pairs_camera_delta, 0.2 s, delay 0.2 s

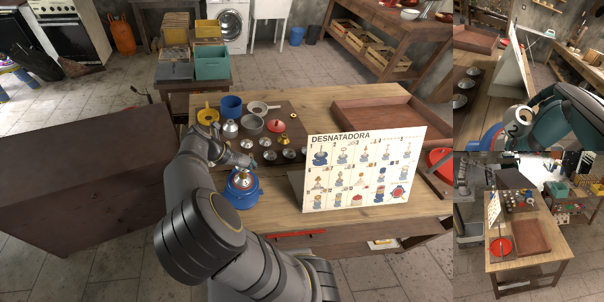R 58 45 685, 18 29 94, 92 28 -27, 38, tips 13 4 104, 12 74 105, 5 36 60. Base. Head -6 49. Camera 741, 0 -66 -75

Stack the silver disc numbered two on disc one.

position x=+1 y=+20 z=+22 grip=-3 thumb thumb_x=+0 thumb_y=+1 thumb_z=+0 index index_x=+0 index_y=-2 index_z=+0 middle middle_x=+0 middle_y=+0 middle_z=+1 | base forward=+0 left=+0 turn_left=+0.0
